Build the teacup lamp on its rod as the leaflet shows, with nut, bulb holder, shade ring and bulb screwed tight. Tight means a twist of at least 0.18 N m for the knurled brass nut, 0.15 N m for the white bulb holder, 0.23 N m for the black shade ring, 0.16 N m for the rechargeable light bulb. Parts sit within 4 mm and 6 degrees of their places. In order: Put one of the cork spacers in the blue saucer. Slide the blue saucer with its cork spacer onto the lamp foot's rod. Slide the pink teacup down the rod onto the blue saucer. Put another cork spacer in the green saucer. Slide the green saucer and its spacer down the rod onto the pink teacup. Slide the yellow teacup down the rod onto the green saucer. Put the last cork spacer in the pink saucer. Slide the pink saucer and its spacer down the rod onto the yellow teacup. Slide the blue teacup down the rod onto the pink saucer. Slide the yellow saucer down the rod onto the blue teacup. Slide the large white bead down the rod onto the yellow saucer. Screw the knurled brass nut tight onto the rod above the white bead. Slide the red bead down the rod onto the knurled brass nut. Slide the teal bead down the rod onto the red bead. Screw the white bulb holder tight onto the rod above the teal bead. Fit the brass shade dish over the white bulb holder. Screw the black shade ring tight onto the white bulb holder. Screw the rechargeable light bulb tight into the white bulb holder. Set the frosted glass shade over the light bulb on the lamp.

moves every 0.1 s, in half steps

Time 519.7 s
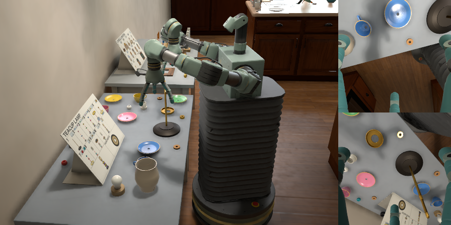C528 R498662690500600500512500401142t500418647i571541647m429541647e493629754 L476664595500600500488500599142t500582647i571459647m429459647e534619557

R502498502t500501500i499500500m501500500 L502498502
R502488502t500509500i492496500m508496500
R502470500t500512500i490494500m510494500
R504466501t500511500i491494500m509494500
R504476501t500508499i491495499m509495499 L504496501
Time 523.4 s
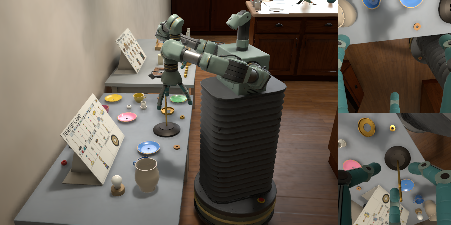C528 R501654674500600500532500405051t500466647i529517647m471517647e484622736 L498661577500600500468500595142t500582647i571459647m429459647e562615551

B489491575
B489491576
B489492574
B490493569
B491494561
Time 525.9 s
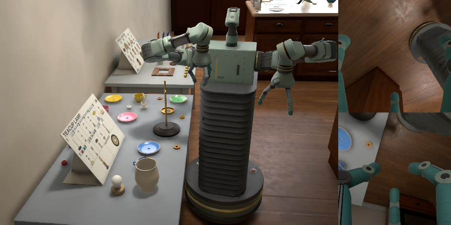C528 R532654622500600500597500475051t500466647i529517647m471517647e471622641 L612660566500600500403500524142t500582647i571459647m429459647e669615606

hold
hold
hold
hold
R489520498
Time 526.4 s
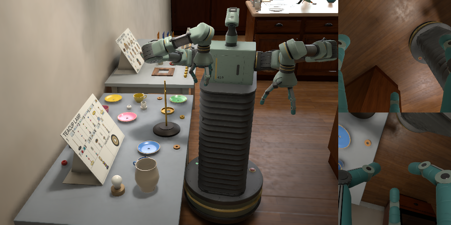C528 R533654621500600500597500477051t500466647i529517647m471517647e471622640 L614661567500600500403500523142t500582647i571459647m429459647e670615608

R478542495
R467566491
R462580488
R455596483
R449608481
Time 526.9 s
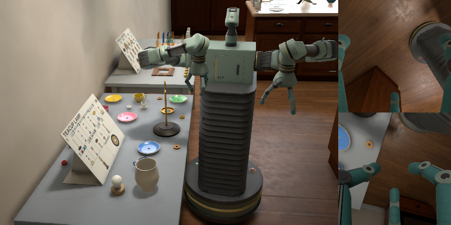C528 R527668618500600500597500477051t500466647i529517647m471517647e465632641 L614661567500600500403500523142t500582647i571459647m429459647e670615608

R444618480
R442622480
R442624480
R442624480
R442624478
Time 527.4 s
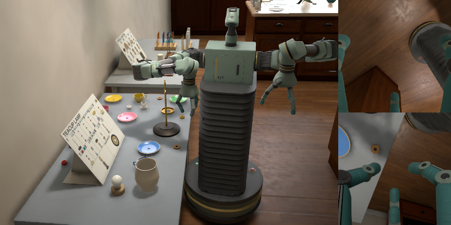C528 R515694613500600501597500477051t500466647i529517647m471517647e455650648 L614661567500600500403500523142t500582647i571459647m429459647e670615608

R442622478
R444618480
R449610481
R456598485
R464582487
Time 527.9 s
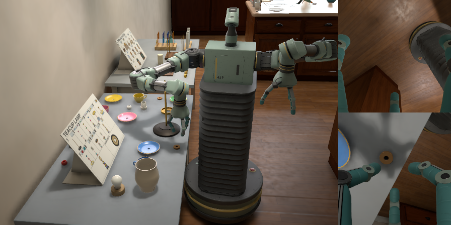C528 R503719609500600501597500477051t500466647i529517647m471517647e451664655 L614660567500600500403500523142t500582647i571459647m429459647e670615608

R474570492
R480560494
R489540496
hold
hold
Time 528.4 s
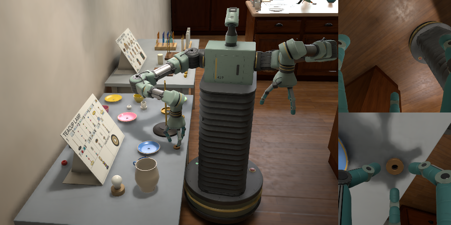C528 R499731607500600501597500477051t500466647i529517647m471517647e450670658 L614661567500600500403500523142t500582647i571459647m429459647e670615608

hold
hold
hold
hold
R502496500
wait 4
R501502504
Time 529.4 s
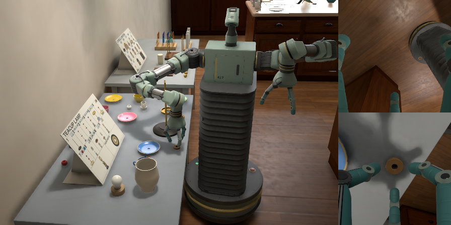C528 R499731607500600500597500477051t500466647i529517647m471517647e450670657 L614661567500600500403500523142t500582647i571459647m429459647e670615608

R501506504
R501512504
R501512504
R501512504
R501512504
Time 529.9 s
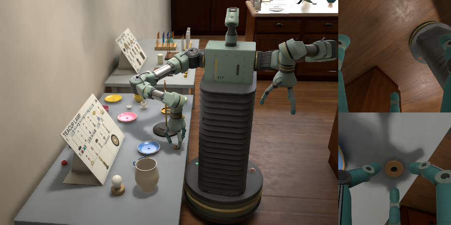C528 R499734607500600501597500477051t500466647i529517647m471517647e450672658 L614661567500600500403500523142t500582647i571459647m429459647e670615608

R501512504
R501512504
R500512502
R500512502
R500510502
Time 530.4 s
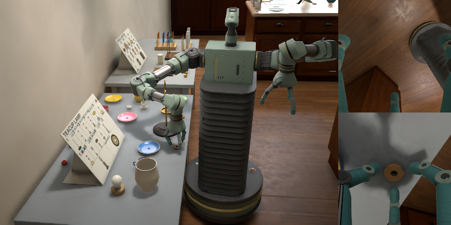C528 R499737607500600500597500477051t500466647i529517647m471517647e451674658 L614660567500600500403500523142t500582647i571459647m429459647e670615608

R500508502
R500508502
R500508502
R500508502
R500506502
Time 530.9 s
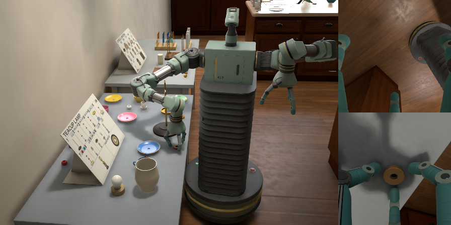C528 R499739607500600500597500477051t500466647i529517647m471517647e451675658 L614661567500600500403500523142t500582647i571459647m429459647e670615608

R500506502
R500498502
hold
Rm499501500
hold
Rm499501500
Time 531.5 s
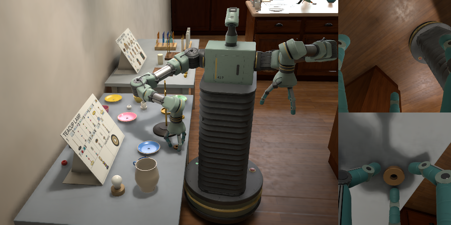C528 R499739607500600500597500477051t500466647i529517647m471517646e451675658 L614661567500600500403500523142t500582647i571459647m429459647e670615608

hold
Rt500501500i499500500m501500500
R500498502498500500500t500510500i491495500m508495500
R500500502t500512500i489494500m510494500
Rt500512500i489494500m510494500
Rt500502499i497498499m503499499
Rt500504498i493496497m506497497
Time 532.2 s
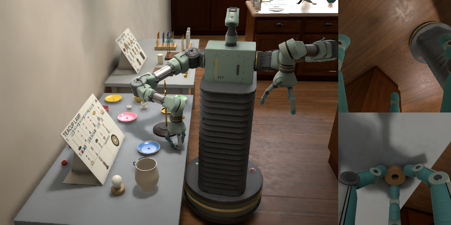C528 R499739608500600500597500477032t500477647i521512647m478512647e451675659 L614660567500600500403500523142t500582647i571459647m429459647e670615608

Rt500507496i489494495m510494495
Rt500508497i489494495m511494495
Rm510494496
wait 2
R500488502
R498476502
R494462501
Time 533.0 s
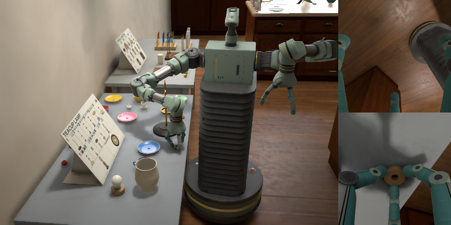C528 R499738607500600500597500477031t500477646i520512646m479512646e451675658 L614661567500600500403500523142t500582647i571459647m429459647e670615608

R484454500
R459458499
R430466497
R401480496
R386486495
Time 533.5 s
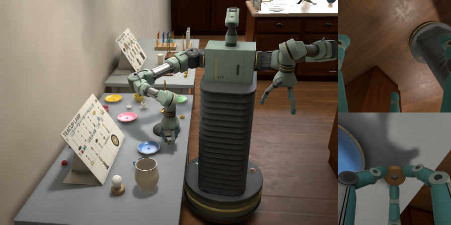C528 R489731607500600500597500477031t500477646i520512646m479512646e446669663 L614660567500600500403500523142t500582647i571459647m429459647e670615608

R387490497
R395492497
R413496497
R430500497
R447508500498500502500
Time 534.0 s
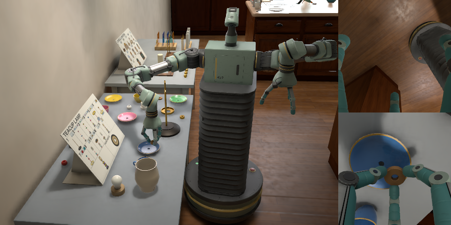C528 R467730606500600500597499477030t500477646i520512646m479512646e442666671 L614660567500600500403500523142t500582647i571459647m429459647e670615608

R461512500
R478512501
hold
hold
hold
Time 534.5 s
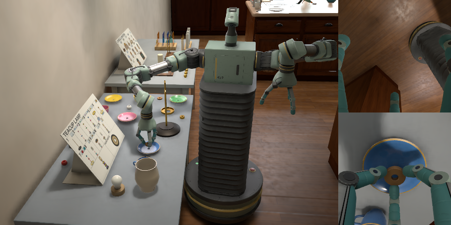C528 R462733605500600499597500477030t500477646i520512646m479512646e441666673 L614660567500600500403500523142t500582647i571459647m429459647e670615608

hold
R500510502
R500520500
R500526500502500500500
R500522500
R502514500
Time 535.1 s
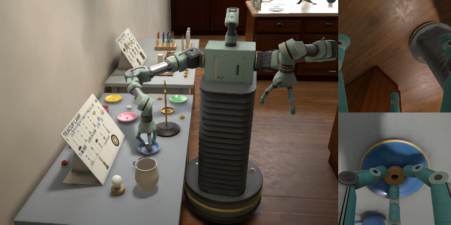C528 R462736605500600500597500477030t500477646i520512646m479512646e442668672 L614660567500600500403500523142t500582647i571459647m429459647e670615608

R502508502
R502504502
Rt500506498i493496497m508496497
Rt500502499i497498499m503499499
R500498502t500499500i501500500m499500500
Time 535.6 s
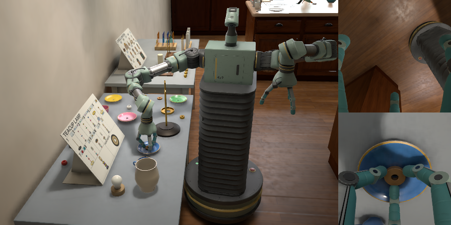C528 R462738605500600500597500477031t500477646i521512646m479512646e442669672 L614660567500600500403500523142t500582647i571459647m429459647e670615608

Rt500498500i502501500m498501500
Rt500497500i503502500m497501500
Rt500496500i503502500m496502500
Rt500495500i504503500m496503500
Ri504503500
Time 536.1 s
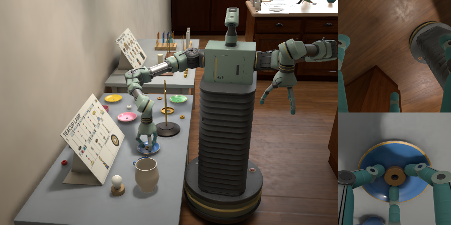C528 R462738605500600500597500477040t500472646i524514646m475514646e442669672 L614660567500600500403500523142t500582647i571459647m429459647e670615608

Rt500497500i504503500
Ri502501501
hold
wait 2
E491497
E467487
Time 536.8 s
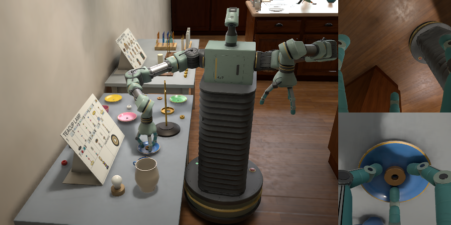C528 R462738605500600500597500477046t500469646i527516647m473515646e442669672 L614660567500600500403500523142t500582647i571459647m429459647e670615608

E434474
E405462
E391457
E398460
E425470
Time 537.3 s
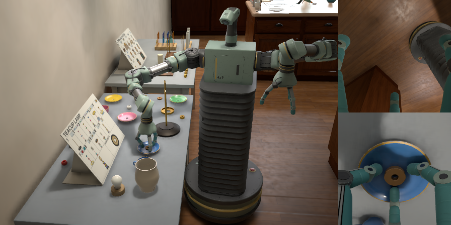C528 R462738605500600500597500477046t500469646i527516647m473515646e442669672 L614660567500600500403500523142t500582647i571459647m429459647e670615608

hold
hold
hold
hold
hold
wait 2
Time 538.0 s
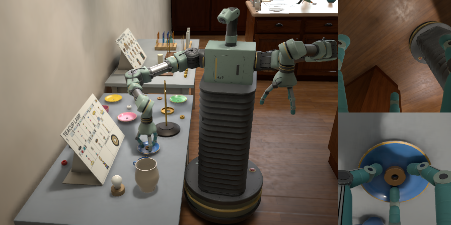C528 R462738605500600500597500477046t500469646i527515647m473515646e442669672 L614660567500600500403500523142t500582647i571459647m429459647e670615608

R501476501
R497454500497496500500t500495500i505503500m496503500
R487444499499484499500t500486501i512507500m488507501
R476452497499470499500t500479501i518510500m482510501
R466466496500460497500t500475500i522513499m478513500
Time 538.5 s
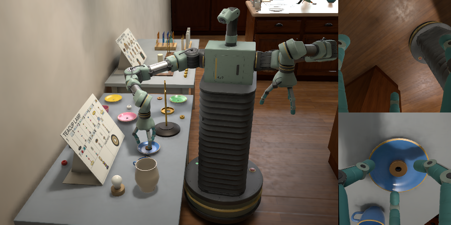C528 R459730605501600500599499487077t500453647i540523647m460523647e441665673 L614660567500600500403500523142t500582647i571459647m429459647e670615608

R462476494500456497500t500474500i524514500m476514500
R464492494500458497500t500473499i524514499m475514499
R469502496500462497500t500480500i520512499m479512499
R480508498501474499500t500489500
R490504499500486500500t500494500i506503500
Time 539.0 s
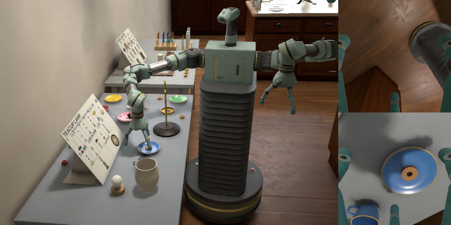C528 R452730603503600501599497514142t500421647i570541646m429541646e441663673 L614660567500600500403500523142t500582647i571459647m429459647e670615608

Rt500495499
Rt500497499
Rt500500499
Rt500501500
R501506501
R501522501
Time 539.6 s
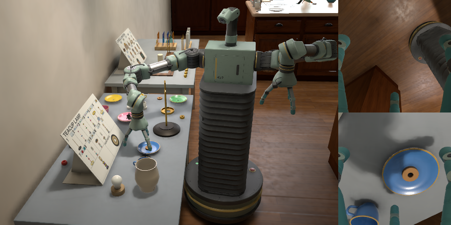C528 R452730603503600500599497515142t500418646i571541647m429541646e441663673 L614660567500600500403500523142t500582647i571459647m429459647e670615608

R501534501
R501536501
R501528501
R501520501
R501512501t500509501i493496500m508495501
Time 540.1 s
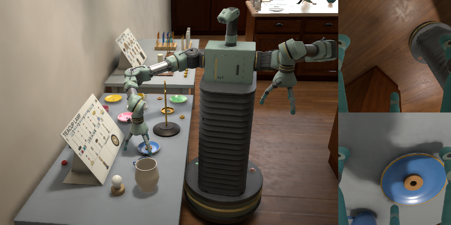C528 R452737603503600500599497515142t500418646i571541647m429541646e441667672 L614660567500600500403500523142t500582647i571459647m429459647e670615608

R501508501t500513501i489494500m511494501
Rt500512500m510494500
Rt500505500i500501500m500501500
Rt500496501i495499503m505498503
Rt500497501i492497503m508497503
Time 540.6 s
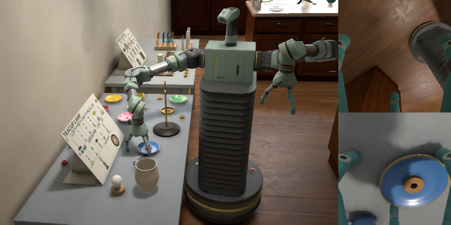C528 R452739603503600500599497515133t500430647i567538646m433537647e442667672 L614660567500600500403500523142t500582647i571459647m429459647e670615608

Rt500500501i490495502m510495502
Rt500503500i490496502
hold
hold
Rm509498502
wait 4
R501486501
